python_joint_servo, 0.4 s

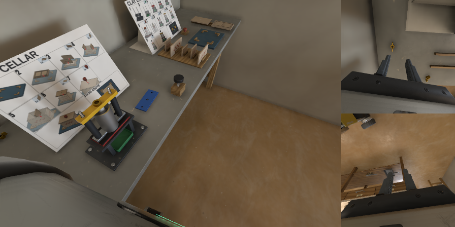R joints 131 65 -116 132 -77 107 -19, 299 -306 283, -5 -34 -94, 99 -15 0, 29. L joints 81 112 -101 68 -79 73 -64, 136 715 119, 0 -1 -100, -32 -95 1, 41. Torso joints 444. Base. Head 20 52. Camera 110 26 510, 58 21 -79, 34 -94 0
right.servo_j([2.283, 1.136, -2.026, 2.311, -1.337, 1.862, -0.335])
right.gripper.move(0.029)
left.servo_j([1.410, 1.956, -1.767, 1.195, -1.379, 1.281, -1.123])
left.gripper.move(0.041)
torso.move(0.444)
base.move(0.000, 0.000, 0.000)
head.move(0.349, 0.907)

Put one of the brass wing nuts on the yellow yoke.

right.servo_j([2.289, 1.134, -2.022, 2.308, -1.329, 1.868, -0.336])
left.servo_j([1.457, 1.781, -2.073, 0.952, -1.162, 1.096, -1.106])
torso.move(0.441)
head.move(0.348, 0.906)
